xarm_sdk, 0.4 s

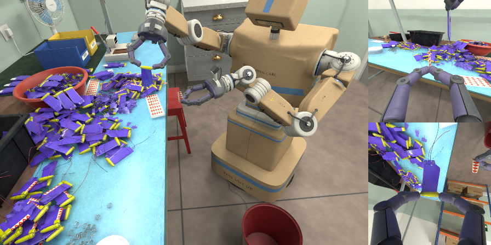R 670 -160 983, 64 27 -72, -58 78 -23, 35, tips 0 -27 130, 0 25 130. L 598 -78 860, 88 -46 -12, -45 -88 11, 0, tips 0 5 145, 0 -6 146. Camera 1042 355 1268, -55 -55 -64, -66 75 -7
right.set_servo_cartesian([669.8, -160.0, 982.6, -162.1, 40.9, -131.2])
right.set_gripper_position(236)
right.move_thumb(0.0, -26.6, 129.7)
right.move_index(0.0, 25.0, 129.9)
left.set_servo_cartesian([598.1, -77.8, 859.7, 138.3, -80.7, 14.2])
left.set_gripper_position(0)
left.move_thumb(0.0, 5.1, 145.0)
left.move_index(0.0, -5.9, 145.6)

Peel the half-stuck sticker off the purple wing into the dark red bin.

right.set_servo_cartesian([665.1, -169.5, 979.8, -150.3, 30.4, -114.5])
right.set_gripper_position(137)
right.move_thumb(0.0, -24.2, 129.3)
right.move_index(0.0, 22.1, 129.0)
left.set_servo_cartesian([589.3, -30.1, 787.1, 151.9, -76.1, 3.1])
left.set_gripper_position(2)
left.move_thumb(0.0, -8.8, 137.3)
left.move_index(0.0, 14.7, 134.0)
